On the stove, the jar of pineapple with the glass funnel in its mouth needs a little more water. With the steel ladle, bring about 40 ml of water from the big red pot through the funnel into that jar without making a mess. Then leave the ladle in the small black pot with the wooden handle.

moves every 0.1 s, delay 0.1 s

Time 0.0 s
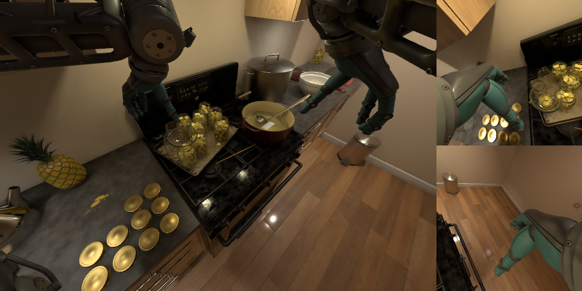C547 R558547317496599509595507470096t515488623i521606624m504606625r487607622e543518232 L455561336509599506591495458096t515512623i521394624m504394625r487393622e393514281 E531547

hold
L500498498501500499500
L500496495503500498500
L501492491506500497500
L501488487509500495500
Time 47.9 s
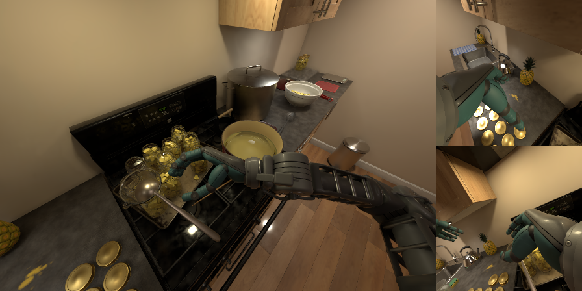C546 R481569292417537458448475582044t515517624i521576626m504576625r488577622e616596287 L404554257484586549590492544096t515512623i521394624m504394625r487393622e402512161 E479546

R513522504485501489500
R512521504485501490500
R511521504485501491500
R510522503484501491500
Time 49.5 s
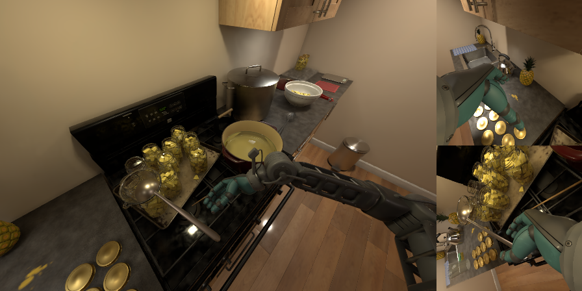C546 R494609296429520433464572560044t515517624i521576626m504576625r488577622e622596281 L404554257484586548590492544096t515512623i521394624m504394625r487393622e402512161 E479546

R496529499493496501500
R497521499496497501500
R498511500498498501500e498503501
hold
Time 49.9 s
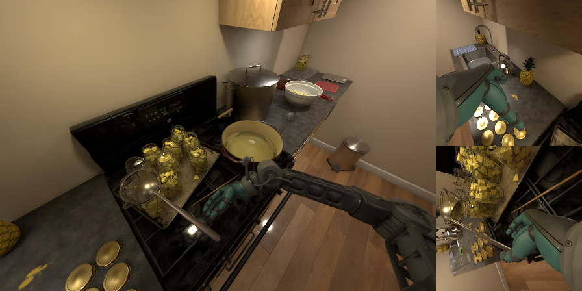C546 R493620295432513427460577550044t515517624i521576626m504576625r488577622e619603281 L404554257484586548590492544096t515512623i521394624m504394625r487393622e402512161 E479546

hold
hold
R499501499499500500500t500505500i500494500m500495500r500495500
R496502497497498500500
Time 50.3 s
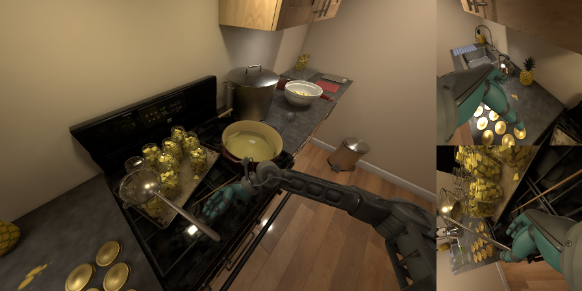C546 R493620296433512427460577550044t515517624i521576626m504576625r488576622e619602281 L404554257484586548590492544096t515512623i521394624m504394625r487393622e402512161 E479546

R494503495494497500500i500494500m500495500r500495500
R492504494493496501500t500504500i500496500m500495500r500495500
R491505493493496501500
R490505492492496501500t500503500
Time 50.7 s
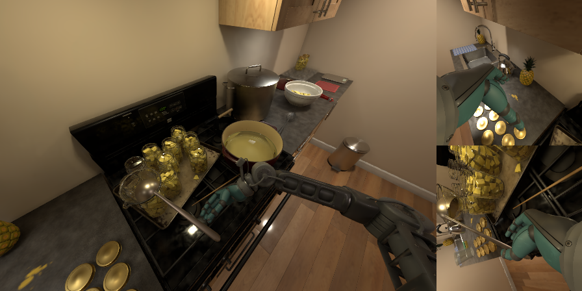C546 R490621293436505423457581541031t515523624i521569626m504569625r488569622e616605282 L404554257484586548590492544096t515512623i521394624m504394625r487393622e402512161 E479546

R490503491493495501500t500501500i500498500
R491502491494495502500t500507499i499495499m500498500
R493501493495497502500t500502500i500498500m500499500
R496501494497498502500t500506499i500497499m500498500
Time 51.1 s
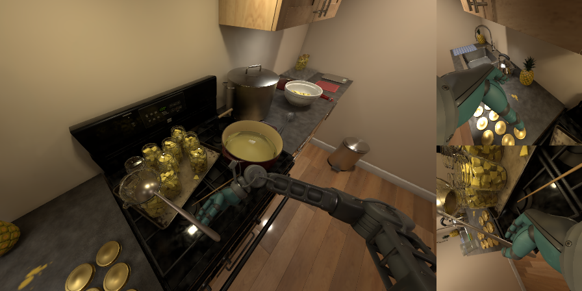C546 R486622289441496419453583530023t515527624i521565625m504567625r488568622e611610284 L404554257484586548590492544096t515512623i521394624m504394625r487393622e402512161 E479546

R498501497498499501500t500498500i500503500m500501500
hold
R500500500t500497501
hold
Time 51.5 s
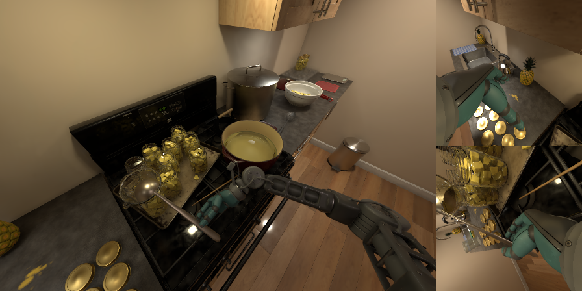C546 R485623288442493419452583527025t515527624i521567625m504567625r488568622e609611284 L404554257484586548590492544096t515512623i521394624m504394625r487393622e402512161 E479546

Rt500503500i500496500m500495500r500495500
Rt500505500
Ri500496500m500495500r500495500
Rt500504500i500496500m500495500r500495500
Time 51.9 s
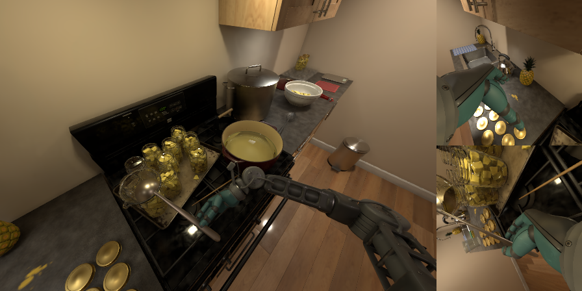C546 R485622288442493419452583527019t515530624i521564625m504563625r488564622e609611284 L404554257484586548590492544096t515512623i521394624m504394625r487393622e402512161 E479546

Rt500503500i500496500m500495500r500495500
Rt500504500i500496500m500495500r500495500
Rt500504500i500496500m500495500r500495500
Rt500504500i500496500m500495500r500495500
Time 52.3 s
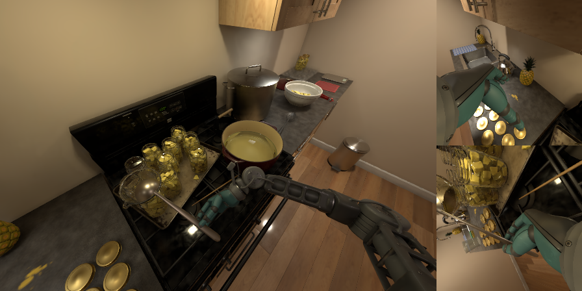C546 R485622288442493419452583527009t516534624i521559625m504557625r488558622e609611284 L404554257484586548590492544096t515512623i521394624m504394625r487393622e402512161 E479546

Rt499504500i500495500m500495500r500494500
Rt499504500i500495500m500495500
Rt500504500i500495500
Rt501506498i500498499m500499499r500496499
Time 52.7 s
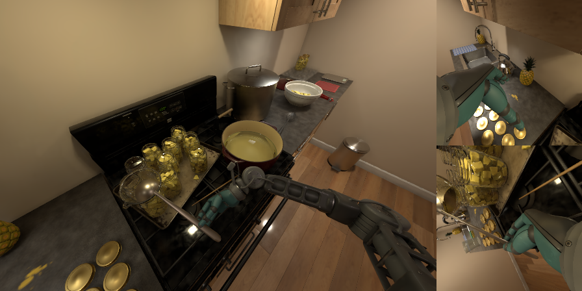C546 R485622288442493419452583527001t515537625i521554625m504552626r487552622e609611284 L404554257484586548590492544096t515512623i521394624m504394625r487393622e402512161 E479546

Rt502517493i499493496m500496497
Rt503528487i499487493m500492495r501495498
Rt504529485i499486493r501494497
Rt504529486m501491495
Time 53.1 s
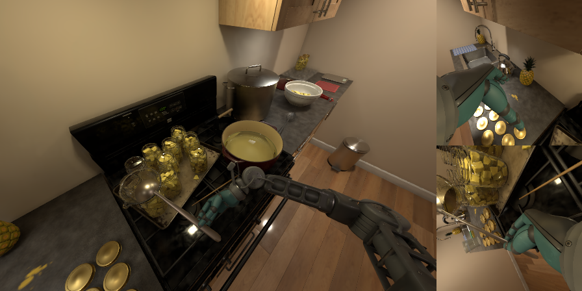C546 R485622288442493419451583527000t515539624i521551624m503552625r487552622e609611284 L404554257484586548590492544096t515512623i521394624m504394625r487393622e402512161 E479546

hold
hold
Rm500506500
hold
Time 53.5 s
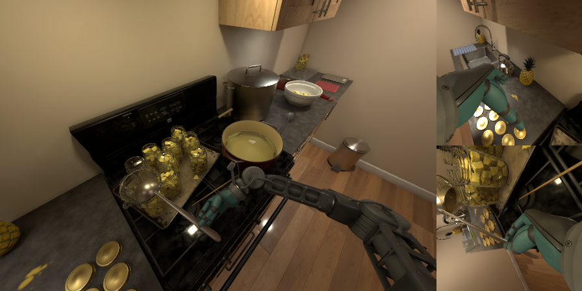C546 R485622288442493419451583527000t515539624i521551624m504552625r487551622e609611284 L404554257484586548590492544096t515512623i521394624m504394625r487393622e402512161 E479546

Rm499506500
Rt503527487i499485493m499506499r502493497
Rm499507500
Rm500508501
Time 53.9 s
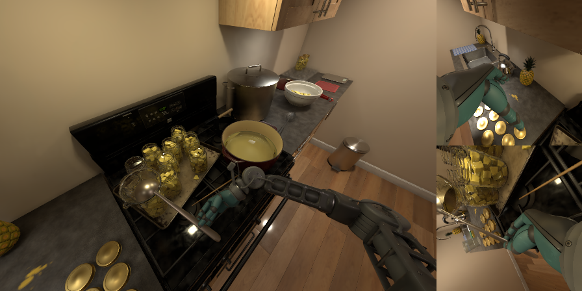C546 R486623288442493419451583527001t516540624i525552624m503560624r487552622e609611284 L404554257484586548590492544096t515512623i521394624m504394625r487393622e402512161 E479546

Ri493485493m500508502
hold
hold
R500496500499500499500
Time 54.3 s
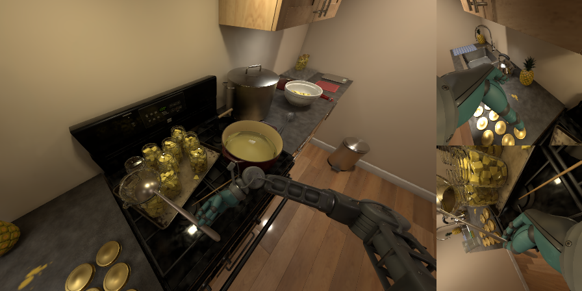C546 R486623288442493419452583527005t517540624i528551625m503568626r488552622e609611284 L404554257484586548590492544096t515512623i521394624m504394625r487393622e402512161 E479546

R501491499498500497500
R501487499497500495500
R501484499496500494500
R501483498496500494500
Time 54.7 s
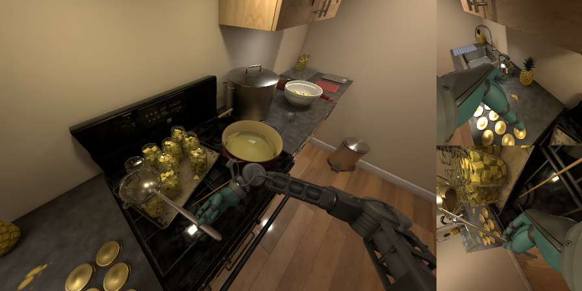C546 R486618288442493419457587524005t517540624i528551625m503569626r488551622e609609285 L404554257484586548590492544096t515512623i521394624m504394625r487393622e402512161 E479546

R501483497496501494500
R500483497495501494500
R499483496495502493500
R498482495495502493500
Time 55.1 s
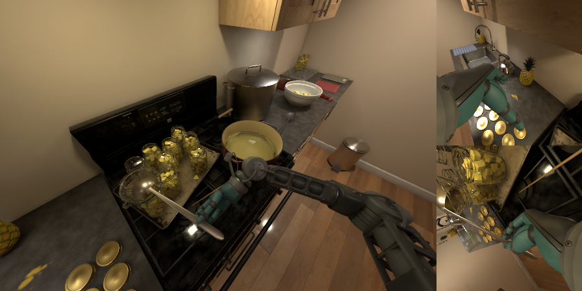C546 R486611287440493420466592518005t518540624i528551625m503569626r488550622e609606288 L404554257484586548590492544096t515512623i521394624m504394625r487393622e402512161 E479546

R498482495495503493500
R498481495495503492500
R497481495495503492500
R496481496495503492500
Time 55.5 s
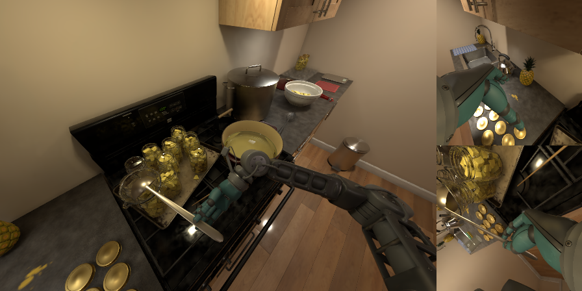C546 R485603285436495424478597512005t518540624i528552625m503569626r488550622e607602291 L404554257484586548590492544096t515512623i521394624m504394625r487393622e402512161 E479546

R495481496495504492500
R494480496495504491500
R494480496495504491500
R494482497495503493500
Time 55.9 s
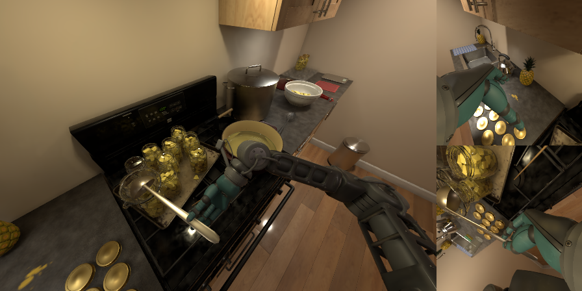C546 R482595283431498428492600505005t518540624i528552625m503569626r488550621e604597294 L404554257484586548590492544096t515512623i521394624m504394625r487393622e402512161 E479546

R494484497496503494500
R495487498497503495500
R496491499498502496500
R498495500
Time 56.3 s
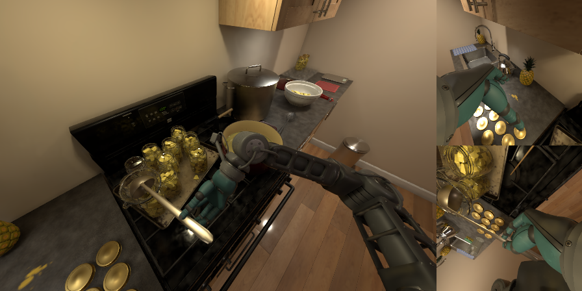C546 R480589282427500431501600499006t518540624i528552625m503569626r488549621e599593298 L404554257484586548590492544096t515512623i521394624m504394625r487393622e402512161 E479546

hold
hold
hold
hold
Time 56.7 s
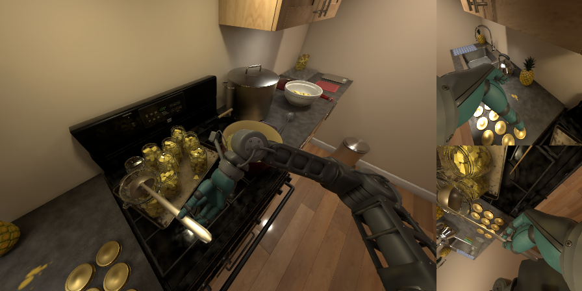C546 R480588282427501431502600498006t518540624i528552625m503569626r488549621e598592298 L404554257484586548590492544096t515512623i521394624m504394625r487393622e402512161 E479546

hold
hold
hold
hold
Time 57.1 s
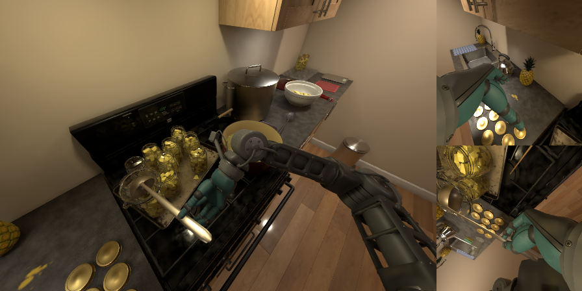C546 R480588282427501431502600498006t518540624i528552625m503569626r488549621e598592298 L404554257484586548590492544096t515512623i521394624m504394625r487393622e402512161 E479546

hold
hold
hold
hold
